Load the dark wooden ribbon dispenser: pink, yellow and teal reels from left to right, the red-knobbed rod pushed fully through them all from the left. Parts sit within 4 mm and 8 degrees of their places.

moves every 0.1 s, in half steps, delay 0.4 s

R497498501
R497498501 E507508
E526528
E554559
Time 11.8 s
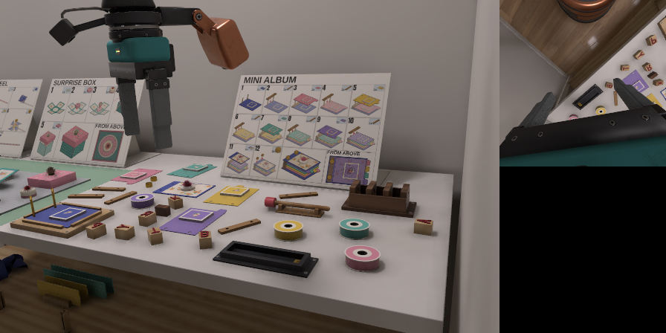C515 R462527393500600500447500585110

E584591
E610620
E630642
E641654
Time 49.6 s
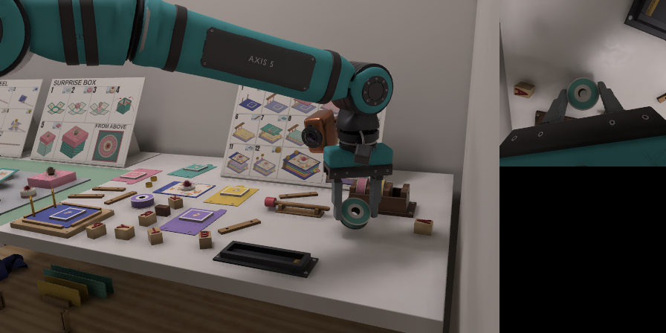C515 R543576434499600510400500492055

R499502502563502504500
R500504502550502504500
hold
R496500501513500502500
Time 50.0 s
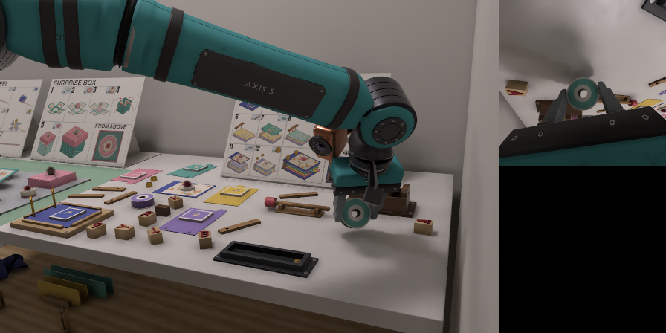C515 R543576435496589546400500492055

R496496501504500499500
hold
hold
R498508500
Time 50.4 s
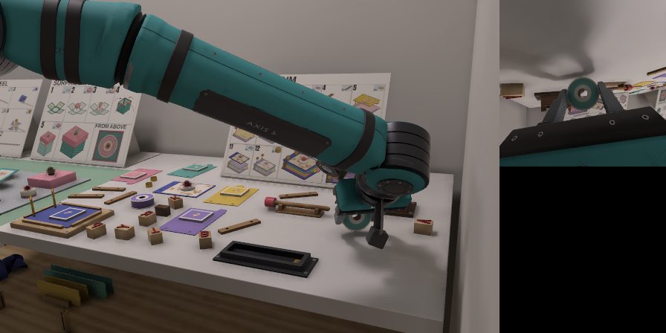C515 R543577435495566575400500493055

R498516500
hold
R498506500498498500510
R496500501498498500509
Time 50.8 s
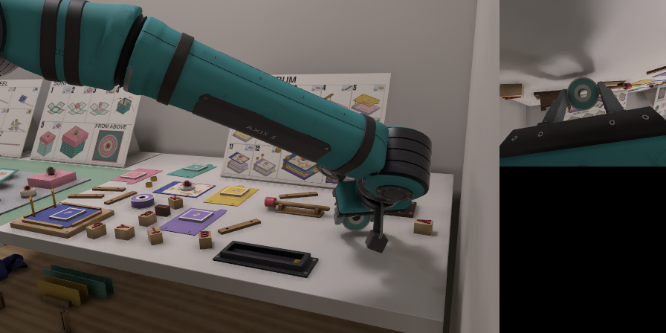C515 R543577435495564576400500493055

hold
hold
R498496500500504500505
R500492500492516499500
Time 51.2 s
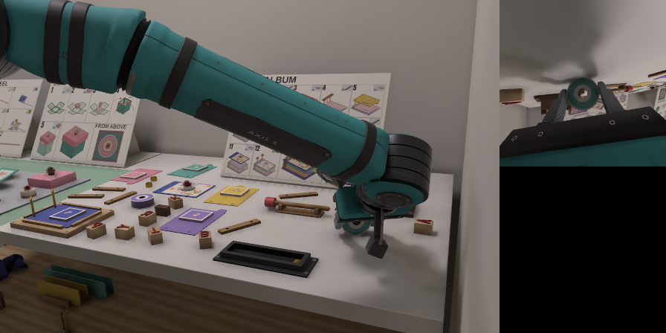C515 R543579435494564576400500493055

R500488500484532501509
R498484500474546503500
R498484499468556506500
R499484498466562507500
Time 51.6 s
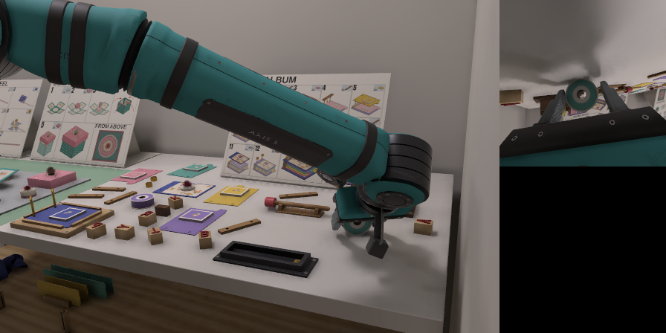C515 R543579435494565576400500493064

R501484497465564509500
R502484499467564512500
R502482499469564515497
R499484499471564519500
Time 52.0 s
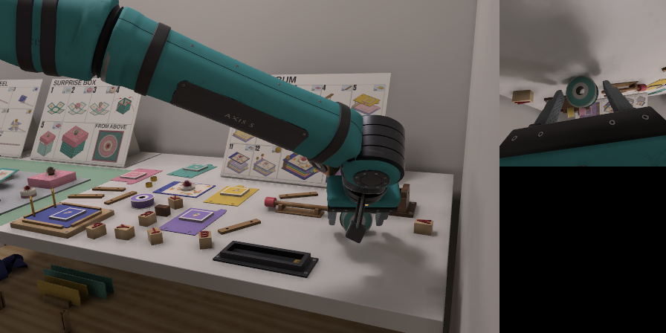C515 R543578435510574566401498516073

R498484499472564521493
R497486501475564524500
R498488499476564526490
R496492501481562530500
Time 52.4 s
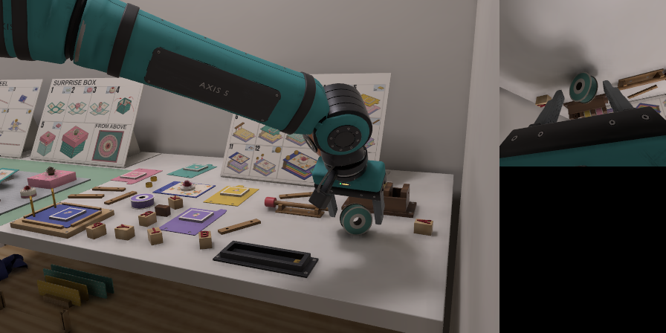C515 R544576435524585546412498548073

R496494499483562532490
R494494500485562533500
R496496501486560530496
R496496500489550526500
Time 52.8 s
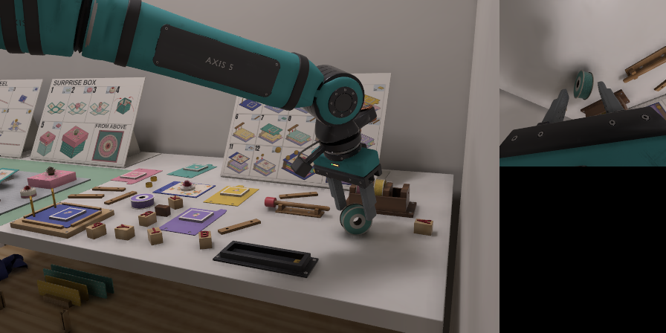C515 R544574435524594522437498578055

R497498500492536520500
R497496501496522512500
hold
hold
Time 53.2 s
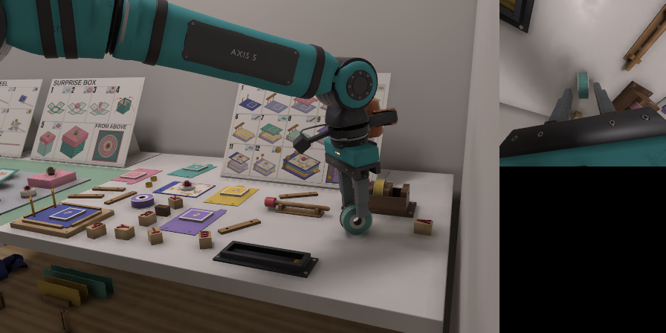C515 R543573435509600504475498597040

hold
hold
R498498500500500500474
hold
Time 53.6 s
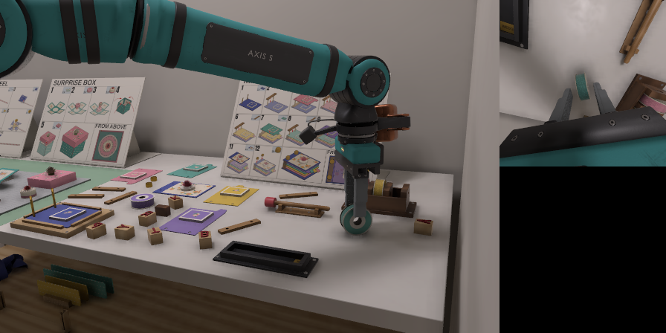C515 R543573435500600500493500600040

hold
hold
R498492502
R500466504500496500495
R505434508500492500500
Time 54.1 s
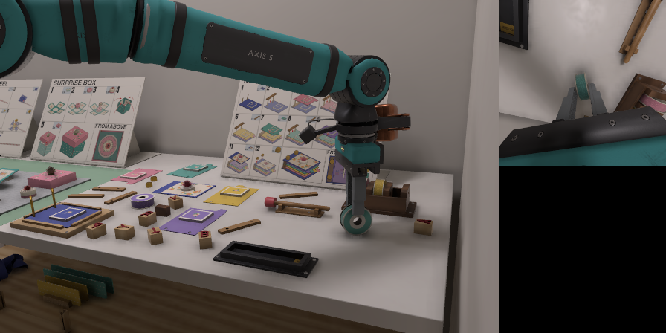C515 R543573435500600500493500600024

R517410519500480500500
R534406533500464500500
R549430548500446500500
R558458559500434500500
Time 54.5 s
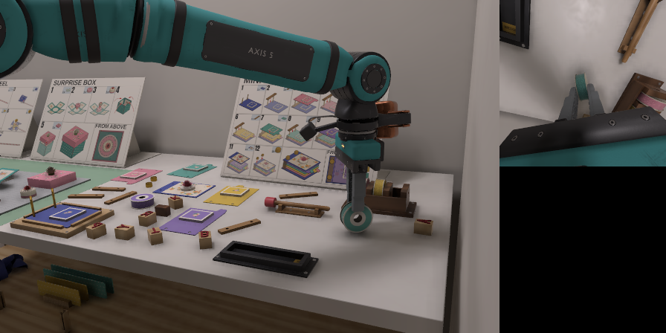C515 R543570435500600500492500600018

R563478565500428500500
R567486566500426500500
R566488565500424500500
R565490564500424500500
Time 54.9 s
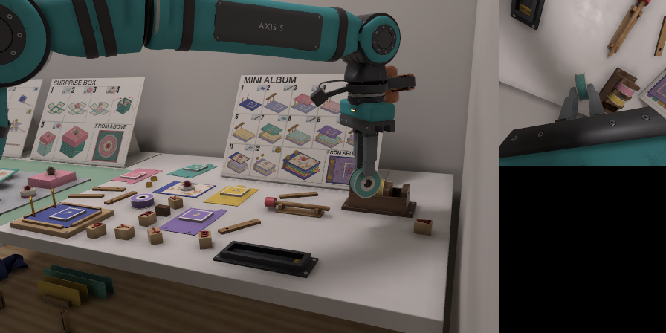C515 R550556441500600500469500595018

R561498561500430500500
R554508553500440500500
R535526536500460500500
R518536520502478499500
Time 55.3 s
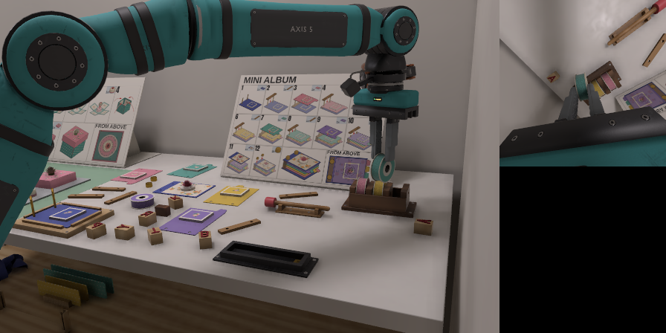C515 R560554451500600500435500576018

R503530505
hold
hold
hold
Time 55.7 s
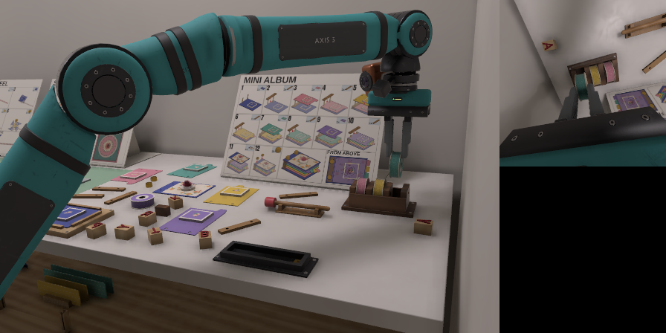C515 R570556461500600499411500545018

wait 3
R498506501499500498500
R498518501498500496500
R498538501
R498550501
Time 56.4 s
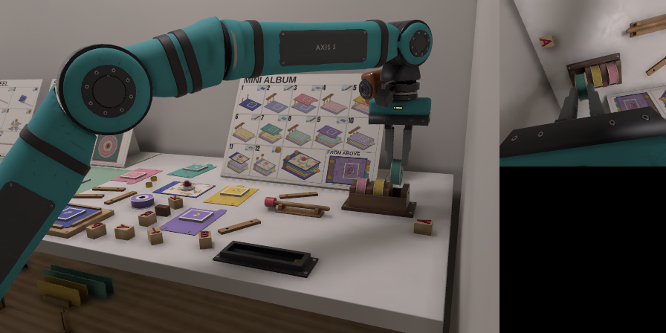C515 R571559461500600500410500543018

R500552500
R497544499
R497526499
hold
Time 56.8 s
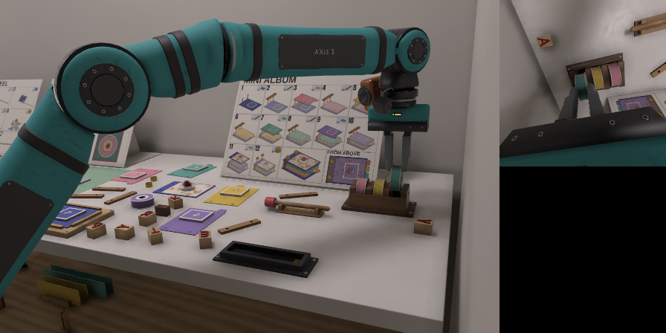C515 R571564462501600499410502543018

hold
R498500501500500500510
R498500501500500500505
hold
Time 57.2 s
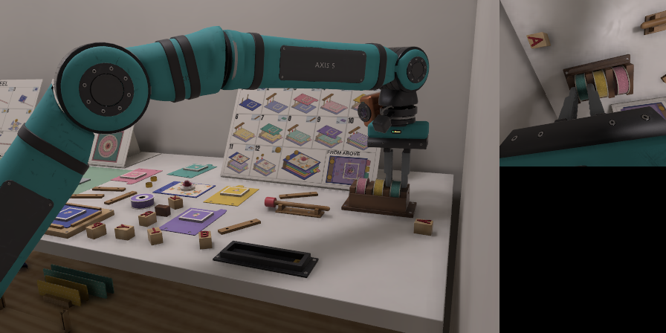C515 R571571462502600499410502543018

R497496499
R497492499
R496468500500502500500
R489446501501506497503
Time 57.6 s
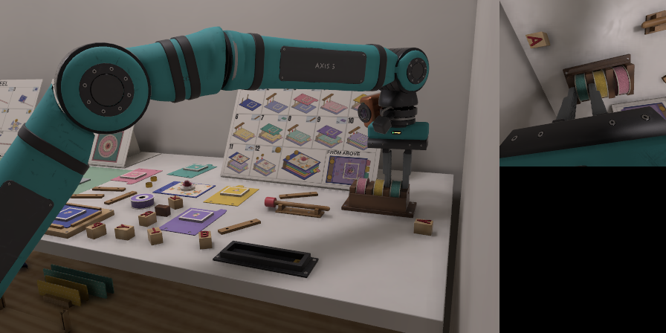C515 R571572462501600500410502543023

R461444505504522489500
R427462510506540480506
R401482513509556472500
R391494514512564467503
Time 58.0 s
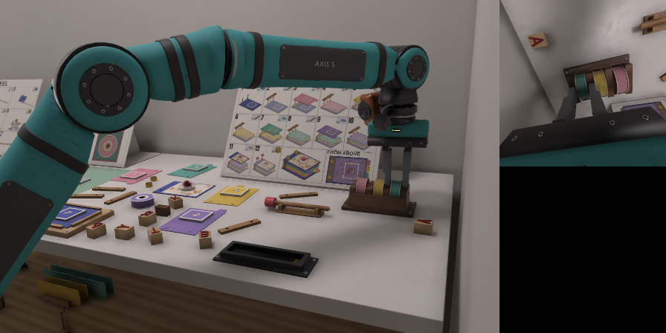C515 R571569462501600500410502544023

R390500515514568464500
R392500514515570465504
R392500514513570465500
R394500515513570467503
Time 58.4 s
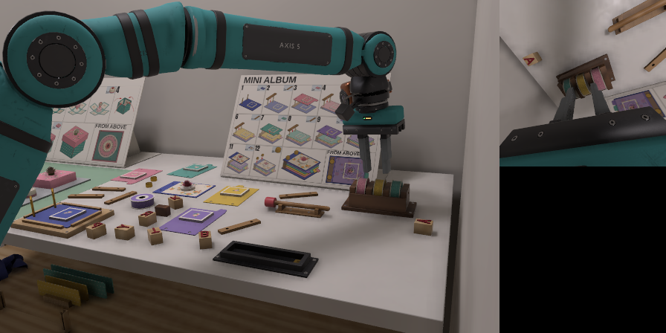C515 R559563463514599501424510565032

R394502515514570466500
R393500515513570466503
R391500513514570464500
R391502513513568466503
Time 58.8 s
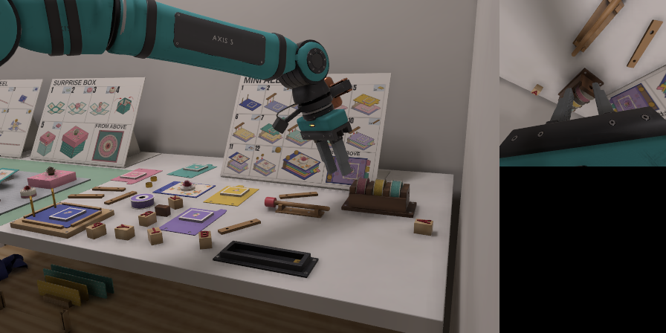C515 R540564466535594499461516591039

R396510512513566467500
R405520511512562471500
R432538508508548477500
R462546503506530485500
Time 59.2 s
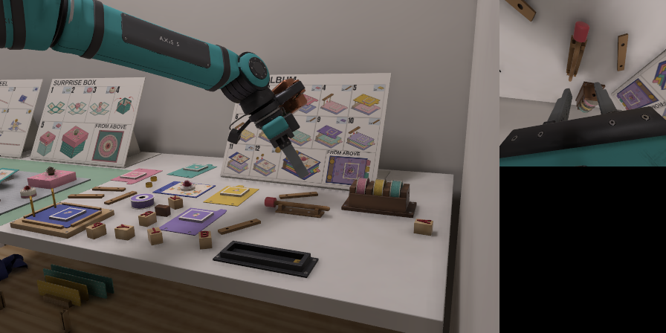C515 R522564469551585488505512599045

R487538500
R497518497502506499500
hold
hold
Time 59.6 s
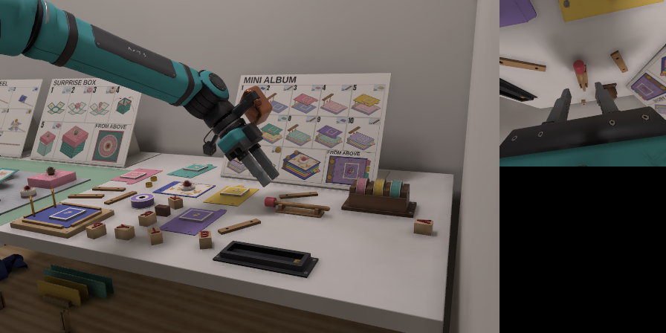C515 R507569471558577474539501592045

R499498498
hold
hold
hold
hold
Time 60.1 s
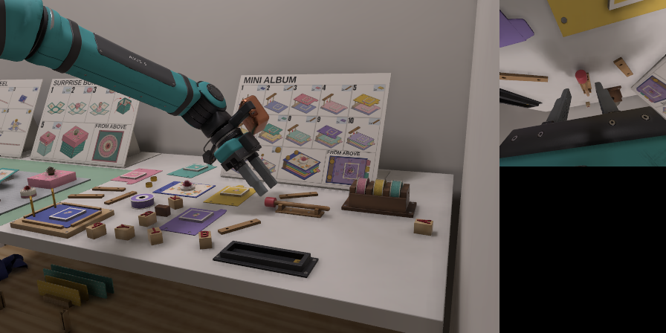C515 R506573471558576473542500591045

R500498497
hold
hold
R500498497
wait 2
R500514500500500500494
R500530500500500500488
R502542499
R502540499
R500526497
R499512498
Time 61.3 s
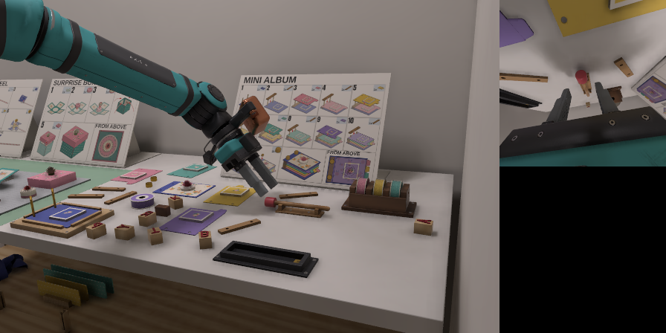C515 R506573470558577473542500591045

hold
R499498498500502500480
hold
hold
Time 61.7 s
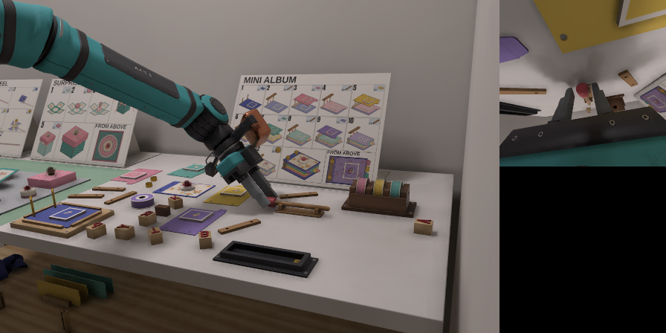C515 R506581471558576472542500591033

hold
hold
hold
hold
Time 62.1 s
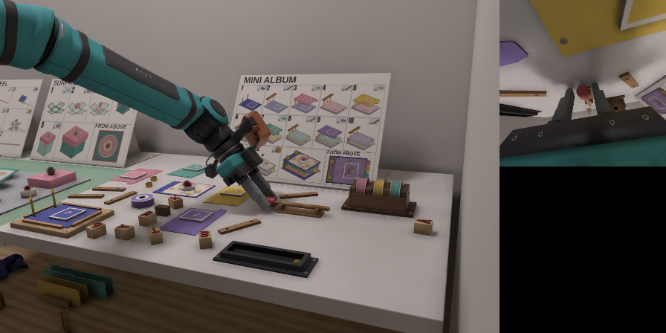C515 R506581471558576472543500590033

hold
R500498497500500500492
hold
hold
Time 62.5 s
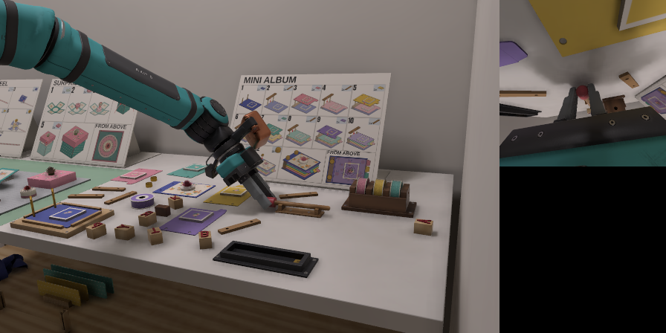C515 R506581471558576472543500590020

R503468503
R506442513
R523440544
R540462575
R553494590
R552514582
R544518546
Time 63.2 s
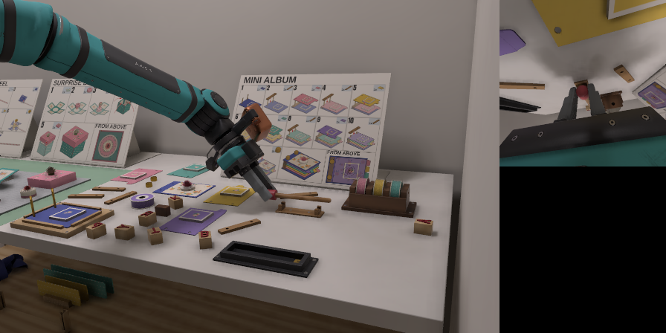C515 R507576472558577472543500590020

R536516513
R522508494
hold
hold
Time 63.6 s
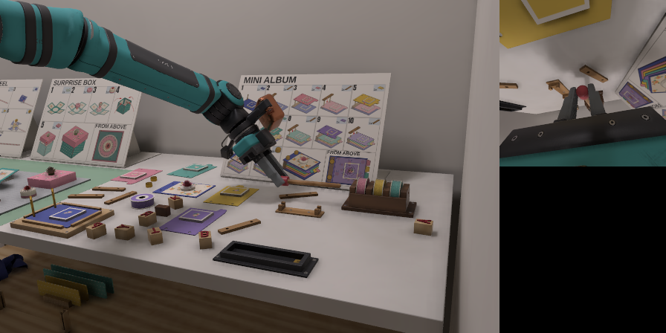C515 R516575487557577471543501590020

R500498497
hold
hold
hold
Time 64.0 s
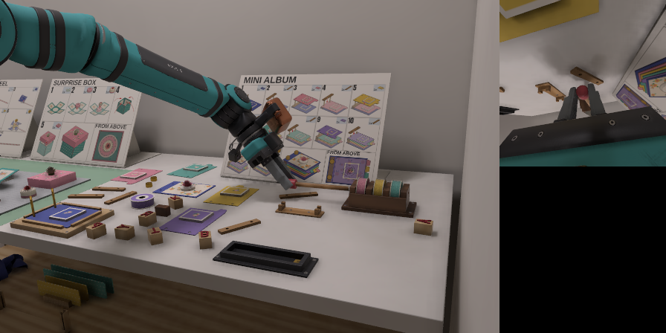C515 R519577487558576472543500590020

R503496497501502499500
R507496496
R512496492500502500500
R515498490
R516498488
R516498491
R510496493
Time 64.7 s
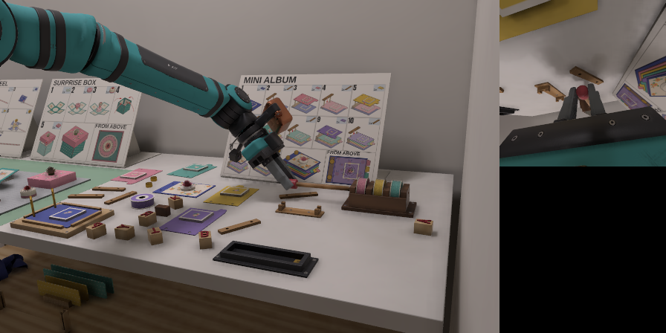C515 R520577487558576472544500590020

hold
hold
hold
hold
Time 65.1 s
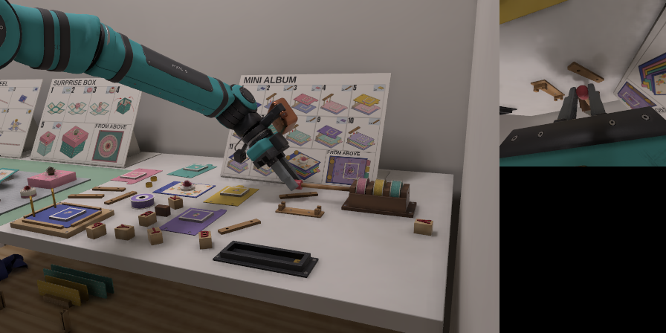C515 R523577485558576471544500590020

R517498490
R536498481
R554498473
R557498470
R558496469
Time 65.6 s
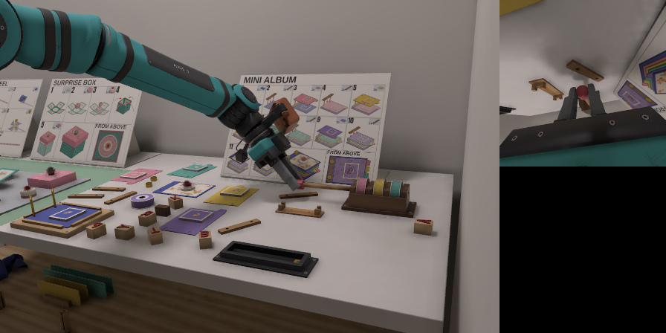C515 R524577485558576471544500590020

R557496470
R557496470
R555498471
R552496471
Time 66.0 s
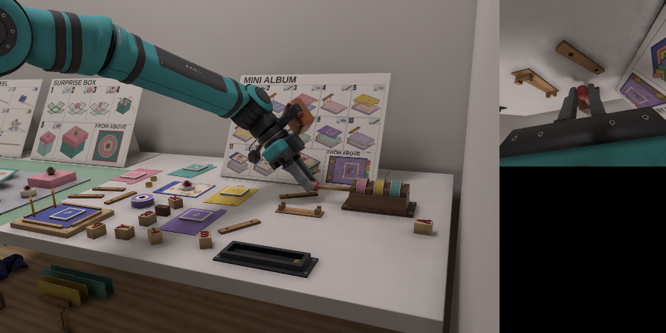C515 R532577481557577471544501590020

R545496475
R536496480
R526496487
R515496492
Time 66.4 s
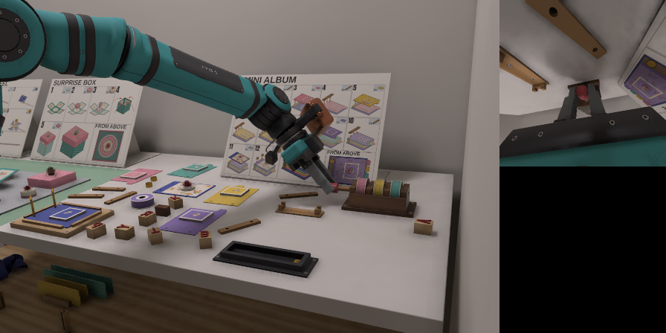C515 R542577476557577471544500590020

hold
hold
R503498497501500499515
hold
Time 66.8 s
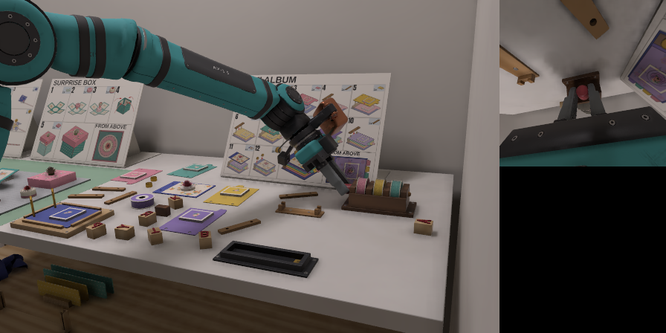C515 R549577473557577471544500590020

hold
hold
R490488501500500500512
R471468510500500503500
R457442517504500510515
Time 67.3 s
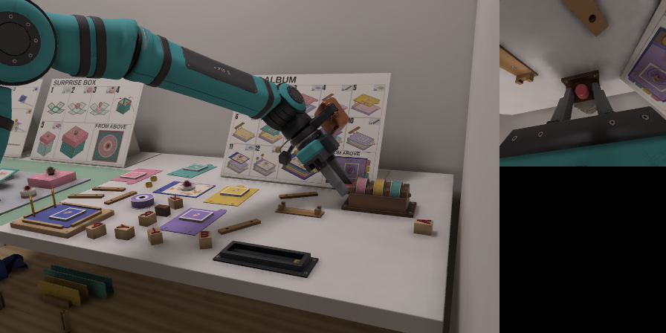C515 R549576473558577472544500590035

R451418523510500520500
R458414519514500528507
R468428513515498527500
R480452508511498520500
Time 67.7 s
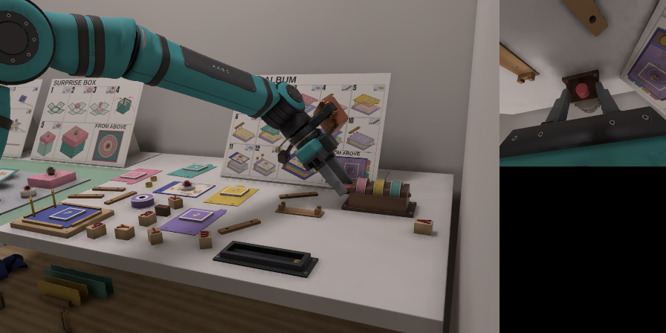C515 R548576473558577472544500590047

R489472503506498511500
hold
hold
hold
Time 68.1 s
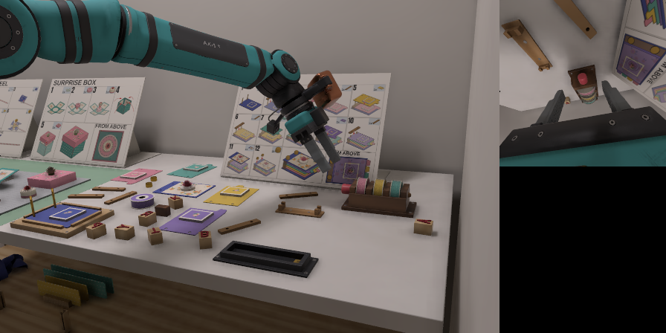C515 R540562477547586477544500590069

hold
hold
hold
hold
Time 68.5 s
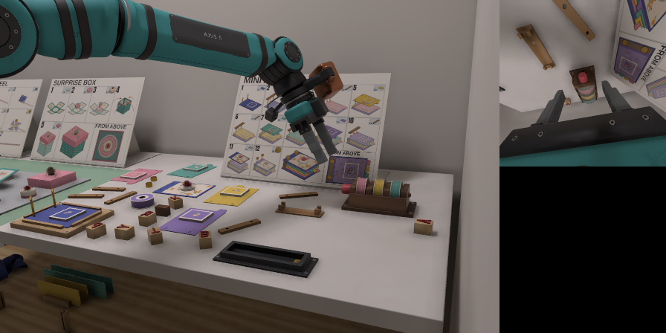C515 R539559478542588480543500590069

hold
hold
hold
hold
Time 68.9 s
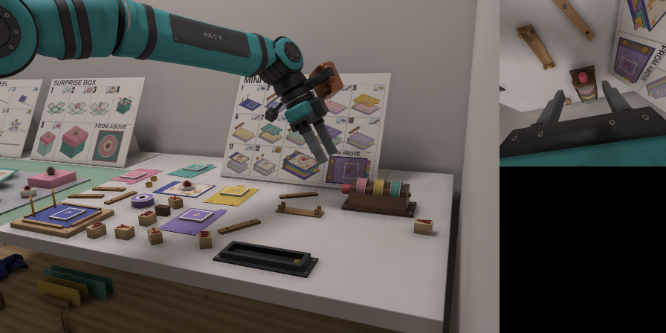C515 R539559478542588480543500590069

hold
hold
hold
hold
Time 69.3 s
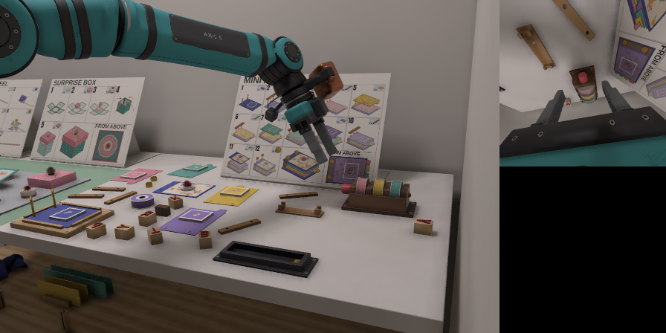C515 R539559478542588480543500590069

done
